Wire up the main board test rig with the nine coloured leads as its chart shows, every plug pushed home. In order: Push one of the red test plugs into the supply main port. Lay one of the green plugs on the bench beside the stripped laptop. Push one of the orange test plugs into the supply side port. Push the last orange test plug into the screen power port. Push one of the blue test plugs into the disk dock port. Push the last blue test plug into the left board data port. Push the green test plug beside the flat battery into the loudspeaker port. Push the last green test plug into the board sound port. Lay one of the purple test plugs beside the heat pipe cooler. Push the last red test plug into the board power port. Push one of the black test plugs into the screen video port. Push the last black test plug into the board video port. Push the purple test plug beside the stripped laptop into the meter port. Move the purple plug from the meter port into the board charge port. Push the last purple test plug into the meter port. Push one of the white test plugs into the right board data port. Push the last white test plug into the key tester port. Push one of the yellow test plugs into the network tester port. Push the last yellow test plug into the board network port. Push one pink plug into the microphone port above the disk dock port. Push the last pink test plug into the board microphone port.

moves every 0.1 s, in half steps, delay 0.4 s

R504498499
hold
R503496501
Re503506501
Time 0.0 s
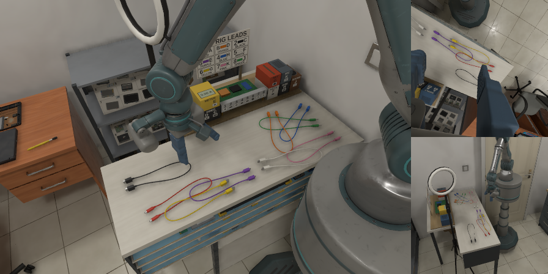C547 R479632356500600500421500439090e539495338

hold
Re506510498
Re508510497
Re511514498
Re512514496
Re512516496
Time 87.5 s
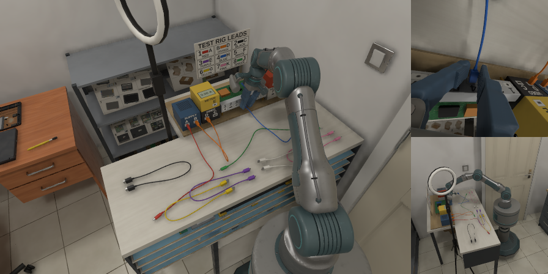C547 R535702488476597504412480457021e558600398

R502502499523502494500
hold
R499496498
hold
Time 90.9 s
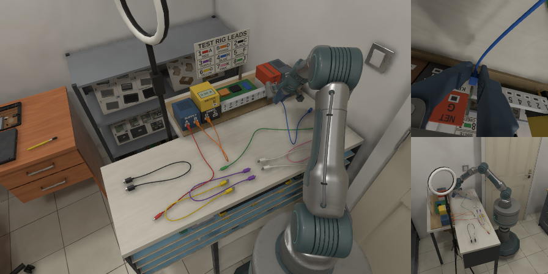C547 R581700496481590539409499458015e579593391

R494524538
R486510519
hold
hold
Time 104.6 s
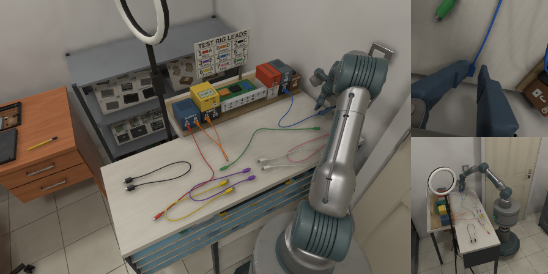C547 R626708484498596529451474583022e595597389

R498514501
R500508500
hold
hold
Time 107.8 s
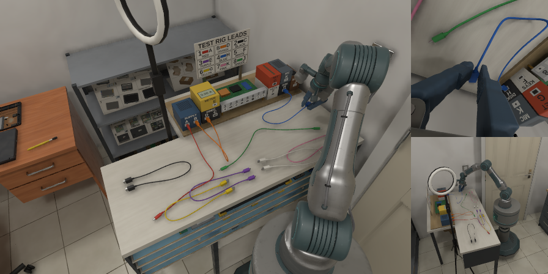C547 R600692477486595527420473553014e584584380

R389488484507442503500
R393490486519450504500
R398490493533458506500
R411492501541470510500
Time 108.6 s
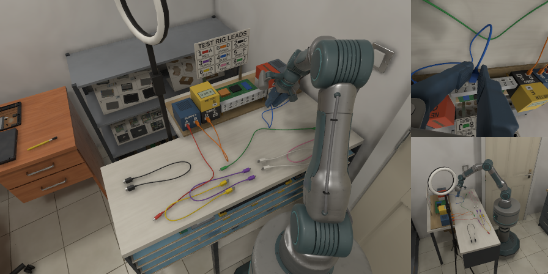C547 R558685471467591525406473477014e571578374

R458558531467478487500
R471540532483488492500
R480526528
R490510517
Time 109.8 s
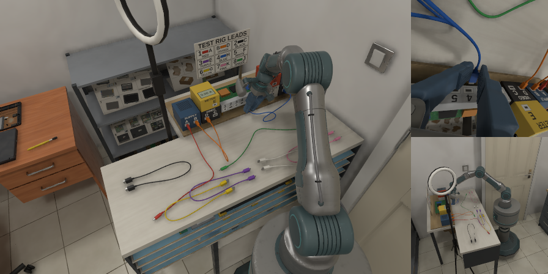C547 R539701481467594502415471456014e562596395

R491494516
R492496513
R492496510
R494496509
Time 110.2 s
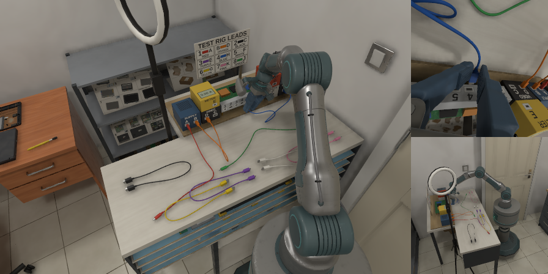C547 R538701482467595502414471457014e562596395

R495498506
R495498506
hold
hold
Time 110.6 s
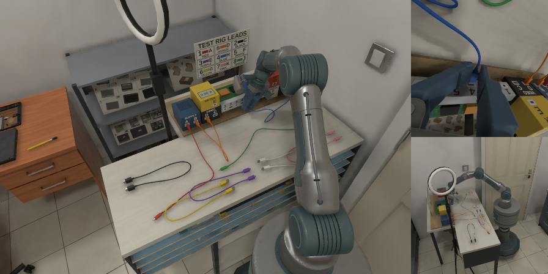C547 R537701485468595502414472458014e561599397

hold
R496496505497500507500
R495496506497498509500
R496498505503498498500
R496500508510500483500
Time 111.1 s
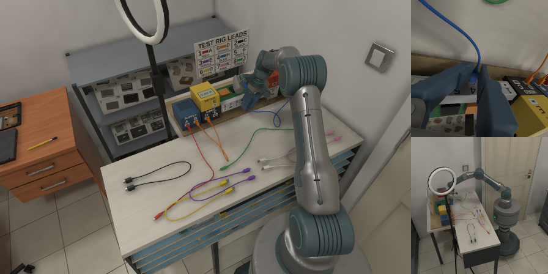C547 R536701486468595501414472458014e561600398

R493498507508500490500
R493496507502498506500
R494496509500498510500
hold
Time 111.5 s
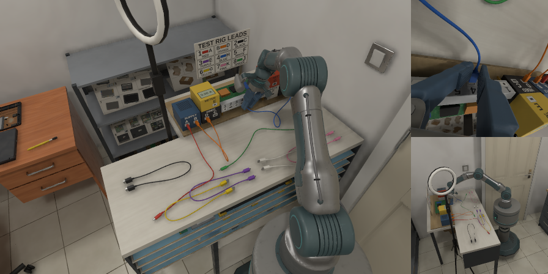C547 R537701486468595500414471458014e560600398

hold
R497498499
R502498492
R502496489
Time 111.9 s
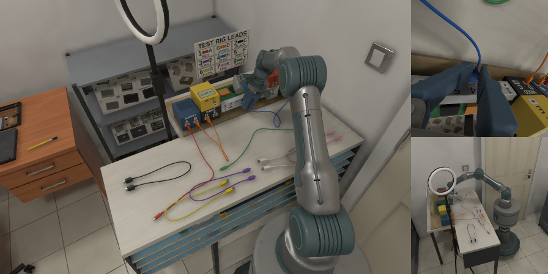C547 R536701486468595500414471458014e561601399

hold
R501494494
hold
hold
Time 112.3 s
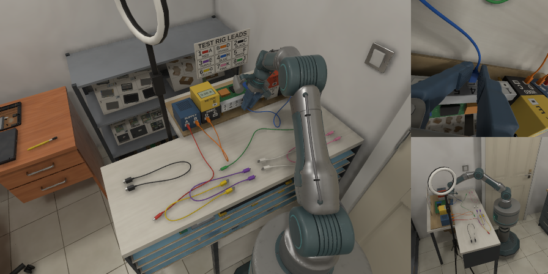C547 R537701485468595501414471457014e561599398

hold
R498496497504500502500
R495496496505500504500
R494496499505500504500
R495496503
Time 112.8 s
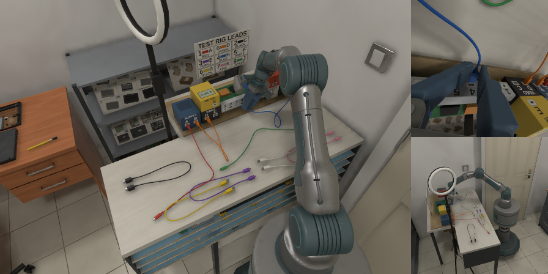C547 R537701485468595501414471457014e561599397

R495496506
R495498506
R496498505500500500500
hold
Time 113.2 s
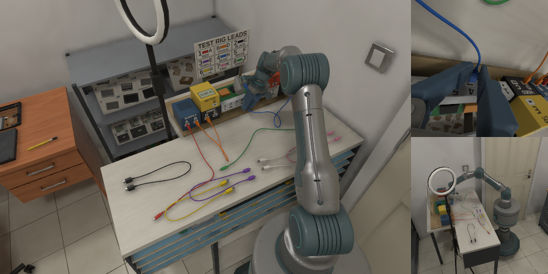C547 R536701485466594504415471456014e561598397

hold
R501498497
R502498492
R502498489
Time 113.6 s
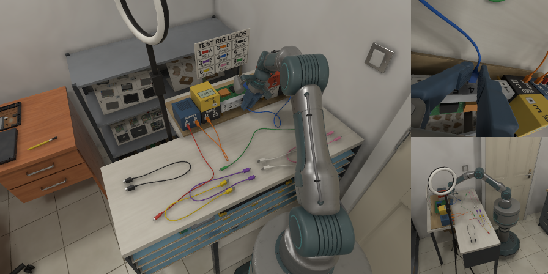C547 R536701486466594503415470457014e561599397

hold
hold
hold
R501498497498500501500
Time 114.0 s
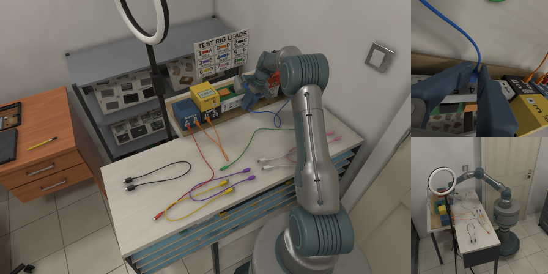C547 R536701485466594504415470457014e561598396

R499500498
R498500501498500501500
R495498503
R495498506
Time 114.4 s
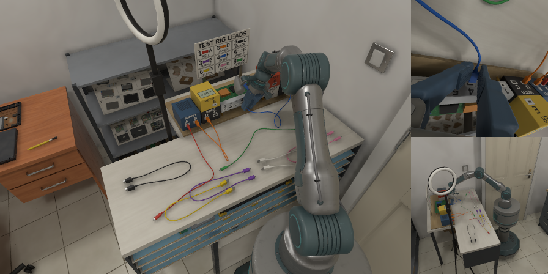C547 R536701485465594503415470457014e562598397

R495498506
hold
hold
hold
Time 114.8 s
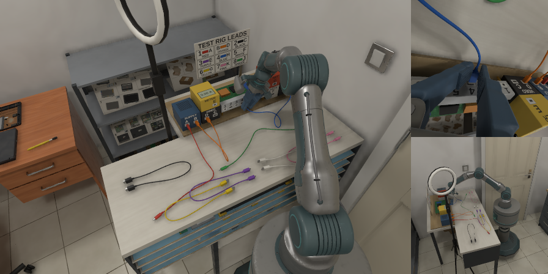C547 R536701486465594502415469457014e562599398

R497496502497500507500
R495496503497500509500
R498498504502500496500
R498500504509500482500
R496498505508500490500
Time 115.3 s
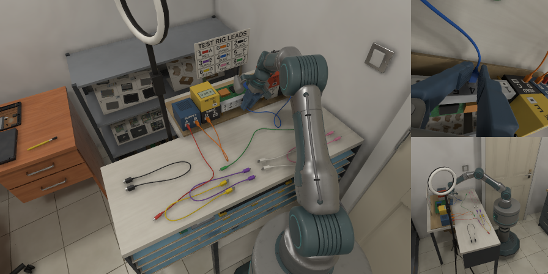C547 R536701486465594502415469457014e562601399

R495498503499500506500
hold
hold
hold
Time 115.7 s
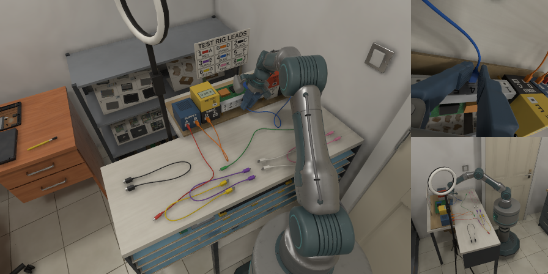C547 R536701486469595504414474457014e560599398

R495498503
R495498506
R494498509
R492498510
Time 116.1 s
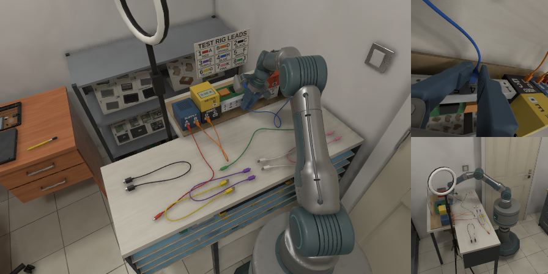C547 R536701487465594502415469457014e561601399

hold
hold
hold
R495498503
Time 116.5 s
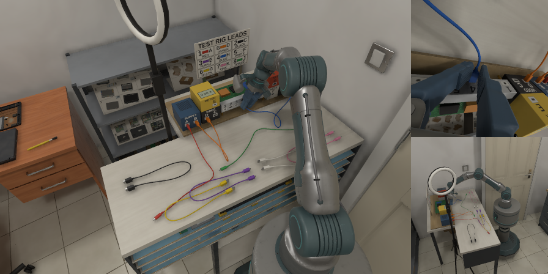C547 R535701487465594501415469457014e561601399

R496498505
hold
hold
R497498499
R498498497
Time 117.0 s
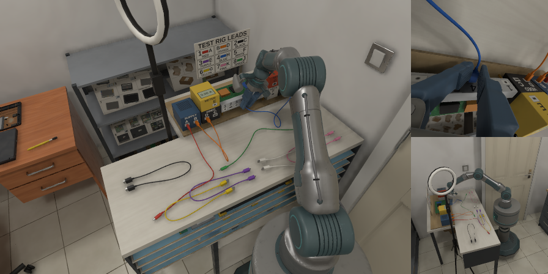C547 R535701488465594501415469457014e561602399

R499498496
hold
hold
R499498496500500500536
R498498497
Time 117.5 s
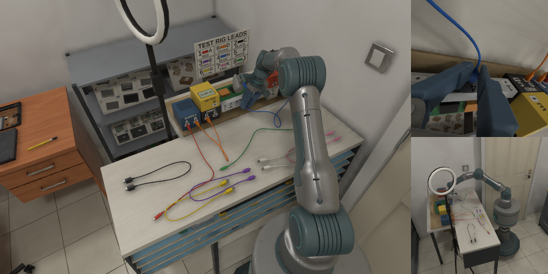C547 R535701488465594502415470457014e561601399

hold
R499496498
hold
hold
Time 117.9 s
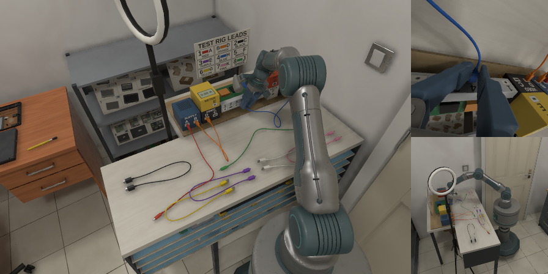C547 R535701487465594502415470457030e561601399

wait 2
R501490497
R504480495
R509468496
R514456495
R523454477
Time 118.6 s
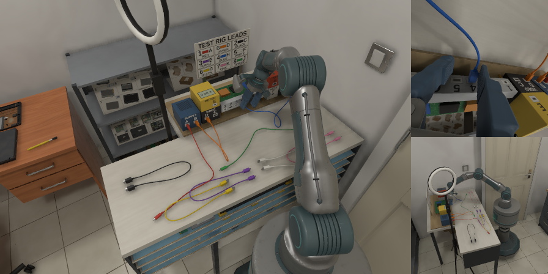C547 R535701488465594502415470457050e561601399

R537460441
R535470435
R519484460
hold
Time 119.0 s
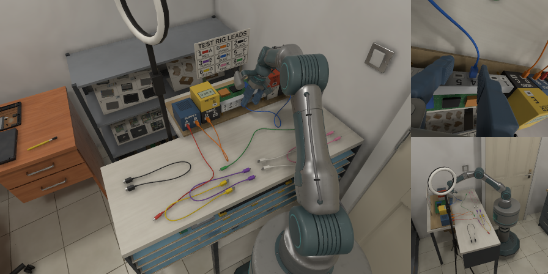C547 R537694487465594502415470457050e563596395

R497500499
hold
hold
hold
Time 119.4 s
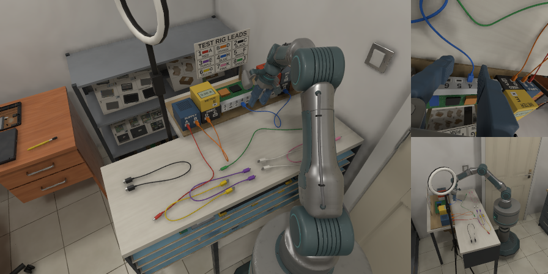C547 R543690477465594503415470457050e565589389

hold
hold
R513498469499498491500
R528498442499496481500
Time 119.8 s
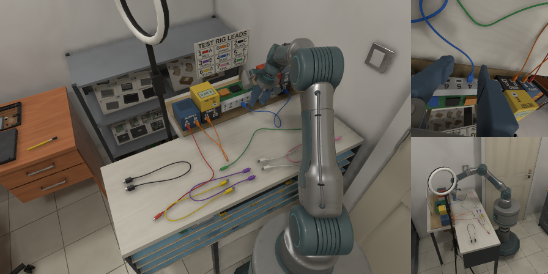C547 R543690478465594502415470457050e565589389

R539496420501496473500
R544496412500498468500
R543496414498498470500
R537498426498498472500
R530498441497498478500
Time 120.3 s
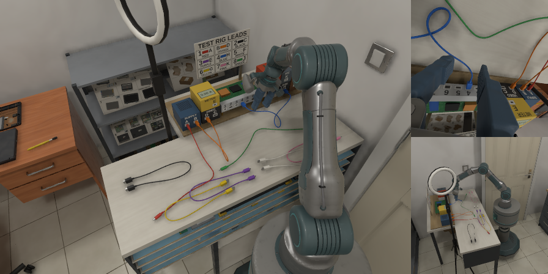C547 R548690468476597502413479455050e564583382

R523498455496500483500
R512498475499500491500
R503498491
hold
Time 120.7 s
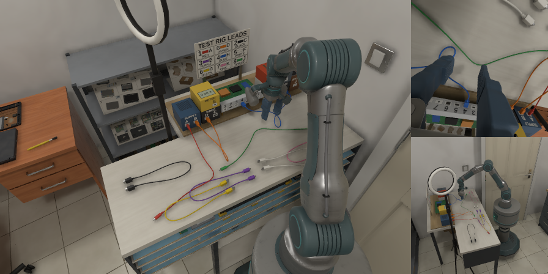C547 R557690452495600501411496455050e562575371

hold
hold
hold
hold
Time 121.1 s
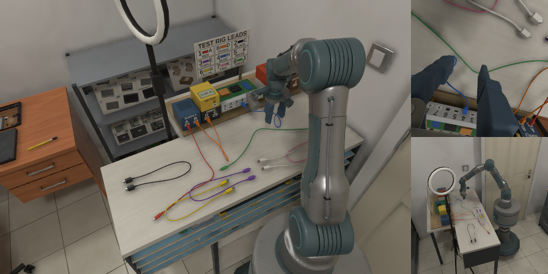C547 R558690450499600501411500455050e562574369

hold
R498498497
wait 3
B500504500
B500515500
B501527500
B501530500
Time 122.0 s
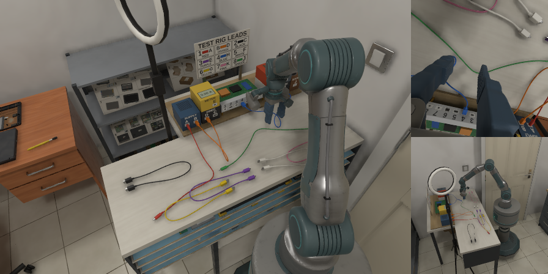C547 R558690450499600500411499455050e562574369

B501522500
hold
R508500502
hold
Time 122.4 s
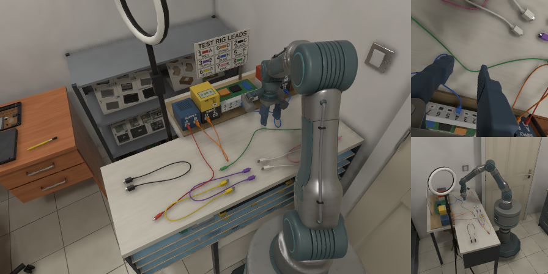C547 R549690446499600500411500455050e554574365

hold
hold
hold
hold
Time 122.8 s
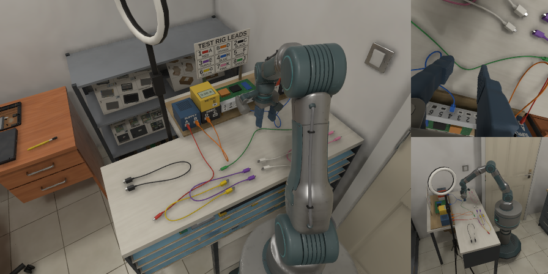C547 R548690445499600500411499455050e552574364

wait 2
R499496498e499512496
Re500522490
Re499528488
Re499528488
Re499528488
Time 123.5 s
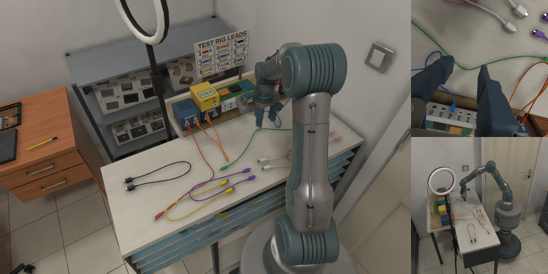C547 R548690445499600500411499455050e552575364

R499498496e499524491
Re499520496
R499498498
hold
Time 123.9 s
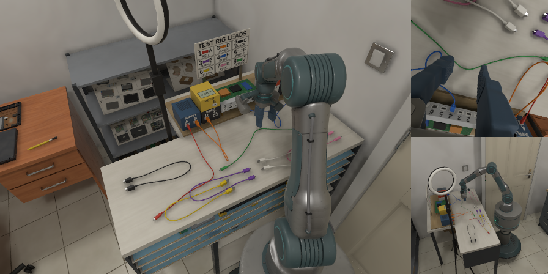C547 R548690445499600500411499455050e552580360

hold
hold
hold
R524496503500522500510
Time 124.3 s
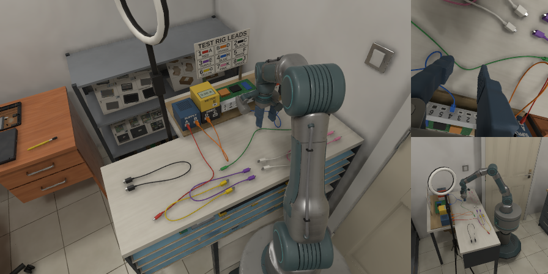C547 R548690445499600500411499455050e552583359

R549492508502544499500
R568490514503560501500
R575488517503566501500
R579490519503570501500
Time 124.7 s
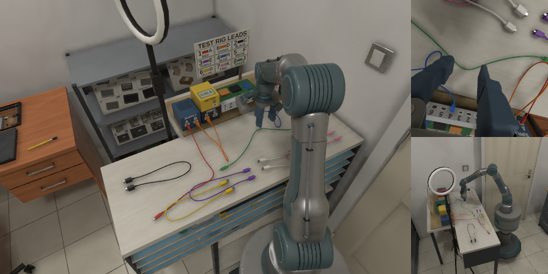C547 R549690445499600500408499460050e552583360

R579490516502570499500
R579492516502570499500
R577496517503570498500
R577506517502570496500
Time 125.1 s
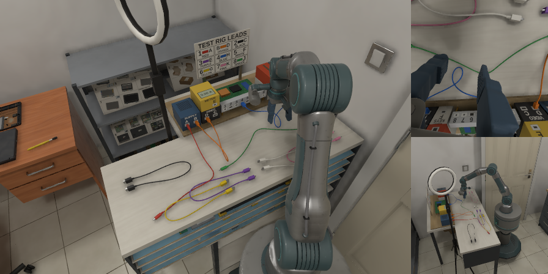C547 R565688449499600502400499506060e558584362

R579512516501570497500
R579522516502570499500
R579528516503570498500
R579532516502570496500
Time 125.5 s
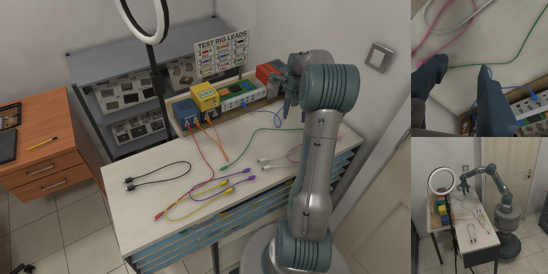C547 R582688454501600503417499555060e564587366

R576532516502570496500
R573532515501566497500
R565528513501558497500
R553522510501546497500
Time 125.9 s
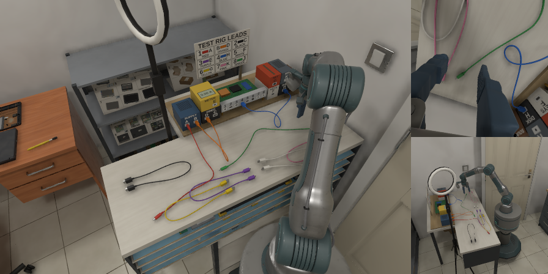C547 R599694458503600502455500589060e572592372

R539514507502534496500
R521506502503520498500
hold
hold
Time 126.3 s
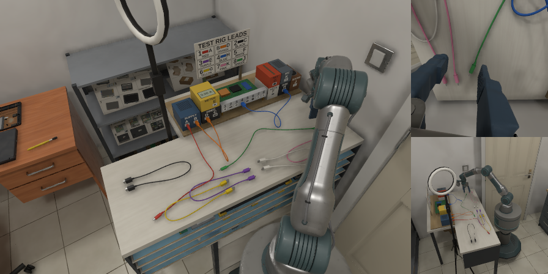C547 R613701461504600500497501600060e579600379

hold
R497508492517498500460
R498518487534496501460
R499520481544496501460
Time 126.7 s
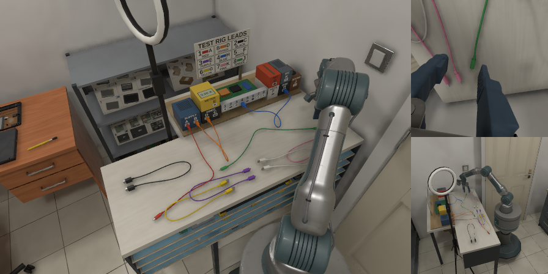C547 R616702462505600500506499600060e580601379

R498518482546496500471
R499516484540496499500
R498514487532498500500
R502518496
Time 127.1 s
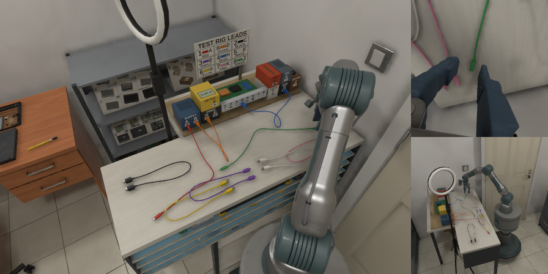C547 R616706460504598520504479598019e580594372

R501522504504500499500
R501522509
R499516506
R499512503
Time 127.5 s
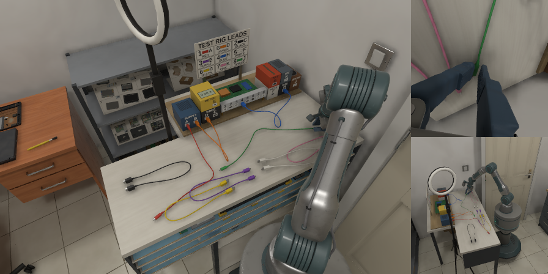C547 R616710458504591542503458591012e581590366

R499510503
hold
hold
R499508503502500499496
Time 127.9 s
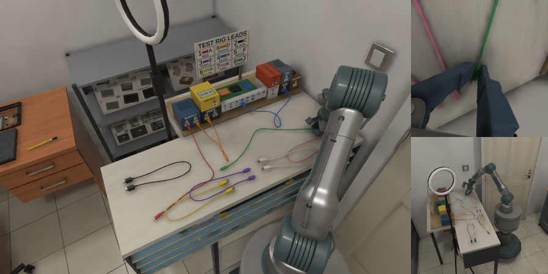C547 R616714460504591542503458591012e582592368

hold
hold
hold
hold
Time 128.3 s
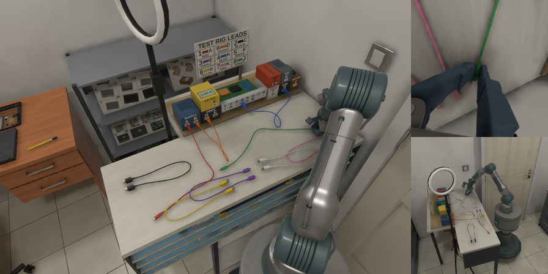C547 R616714460503591541503459591012e582593369

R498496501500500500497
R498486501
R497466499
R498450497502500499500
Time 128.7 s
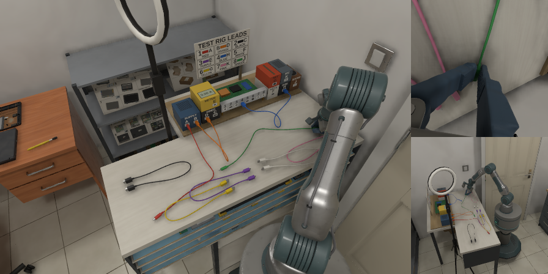C547 R616714460504591542502458591008e582593369

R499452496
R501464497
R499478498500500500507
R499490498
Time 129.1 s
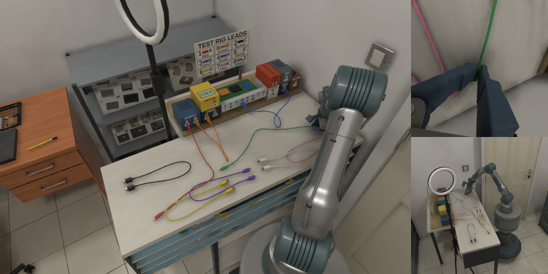C547 R616709461504591542502458591008e580591366

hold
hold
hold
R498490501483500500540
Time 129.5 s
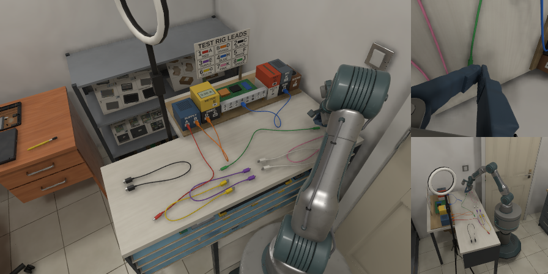C547 R616704461504591542502458591005e579589364

R498486504464500501540
R499488506454502500540
R502492503454504497500
R501494502462502497500
R502498499470502499500
